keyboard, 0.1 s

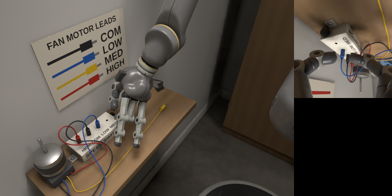R -114 468 475, -56 82 -12, 34 9 -94, 23, tips 0 -24 157, 30 125 157, 0 22 160, -30 124 157. Camera 1399, -2 65 76, 100 3 0

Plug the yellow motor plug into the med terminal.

> d7 r3 w3 i2 q1 l3 x1
